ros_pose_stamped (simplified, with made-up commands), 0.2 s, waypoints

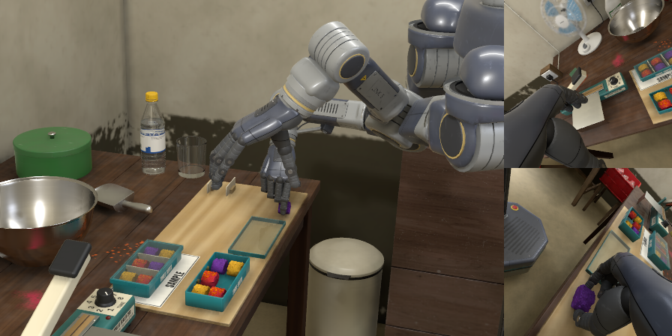R 366 -418 30, 0 -1 -100, 7 100 -1, 20, tips 15 22 124, 15 70 125, 7 44 70, -10 40 62, -21 40 56. L 402 136 325, 0 0 -100, -100 0 0, 96, tips 15 12 123, 21 -106 124, 4 -106 125, -13 -107 122, -28 -104 102. Camera 340 1257 793, 6 -93 -37, -100 -7 2
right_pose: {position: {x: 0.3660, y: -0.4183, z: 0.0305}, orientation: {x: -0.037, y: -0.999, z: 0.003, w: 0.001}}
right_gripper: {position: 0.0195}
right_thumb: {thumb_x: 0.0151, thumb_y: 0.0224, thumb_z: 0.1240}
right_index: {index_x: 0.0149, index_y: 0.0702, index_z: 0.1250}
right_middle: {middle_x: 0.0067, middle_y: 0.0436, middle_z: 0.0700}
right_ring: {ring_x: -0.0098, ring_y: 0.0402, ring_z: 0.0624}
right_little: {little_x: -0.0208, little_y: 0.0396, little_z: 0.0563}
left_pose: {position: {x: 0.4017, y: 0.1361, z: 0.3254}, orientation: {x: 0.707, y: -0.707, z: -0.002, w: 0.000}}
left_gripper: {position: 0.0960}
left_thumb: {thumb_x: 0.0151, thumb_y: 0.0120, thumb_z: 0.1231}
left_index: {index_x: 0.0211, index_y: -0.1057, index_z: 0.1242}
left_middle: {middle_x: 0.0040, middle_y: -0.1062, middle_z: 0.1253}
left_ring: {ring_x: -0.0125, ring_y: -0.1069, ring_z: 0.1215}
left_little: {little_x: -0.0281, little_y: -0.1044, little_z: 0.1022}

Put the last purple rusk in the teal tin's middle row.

right_pose: {position: {x: 0.3743, y: -0.3887, z: 0.0612}, orientation: {x: -0.041, y: -0.999, z: -0.001, w: 0.000}}
right_gripper: {position: 0.0045}
right_thumb: {thumb_x: 0.0161, thumb_y: 0.0325, thumb_z: 0.1217}
right_index: {index_x: 0.0162, index_y: 0.0592, index_z: 0.1226}
right_middle: {middle_x: 0.0068, middle_y: 0.0436, middle_z: 0.0655}
right_ring: {ring_x: -0.0097, ring_y: 0.0407, ring_z: 0.0581}
right_little: {little_x: -0.0209, little_y: 0.0399, little_z: 0.0539}
left_pose: {position: {x: 0.4016, y: 0.1362, z: 0.3248}, orientation: {x: 0.707, y: -0.707, z: -0.001, w: 0.000}}
